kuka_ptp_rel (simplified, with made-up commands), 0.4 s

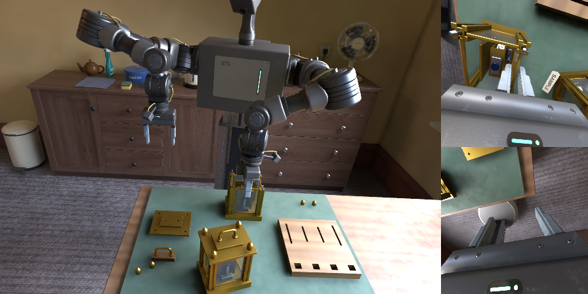R joints 117 37 -113 135 -70 11 -6, 399 -239 238, 0 0 -100, 20 -98 0, 80. L joints 102 12 -117 108 -63 4 106, 469 101 133, 1 0 -100, 98 21 1, 14. Torso joints 751. Base. Camera 1280 122 765, -86 -13 -50, -19 98 7

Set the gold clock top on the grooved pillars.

R: PTP_REL {A1 0.04, A2 -0.01, A3 0.03, A4 0.14, A5 0.01, A6 -0.03, A7 0.15}
L: PTP_REL {A1 2.14, A2 0.65, A3 1.33, A4 1.33, A5 -1.11, A6 1.90, A7 0.76}
